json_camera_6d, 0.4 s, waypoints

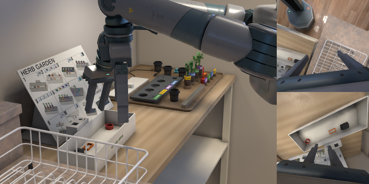R -153 56 1551, -24 84 48, -78 12 -61, 44. L -41 36 1079, 2 94 33, 10 33 -94, 128. Base. Camera 697, -2 -94 -33
{"right": {"position": [-0.153, 0.056, 1.551], "rotation": [0.571, 0.527, -0.630, -0.783, 0.121, -0.610], "gripper": 0.044}, "left": {"position": [-0.041, 0.036, 1.079], "rotation": [0.995, -0.049, 0.084, 0.095, 0.329, -0.939], "gripper": 0.128}, "base": [0.000, 0.000, 0.000]}

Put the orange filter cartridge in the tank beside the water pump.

{"right": {"position": [-0.112, 0.019, 1.673], "rotation": [0.106, 0.536, -0.838, -0.982, -0.078, -0.173], "gripper": 0.044}, "left": {"position": [-0.042, 0.036, 1.079], "rotation": [0.995, -0.048, 0.084, 0.095, 0.328, -0.940], "gripper": 0.128}, "base": [0.000, 0.000, 0.000]}
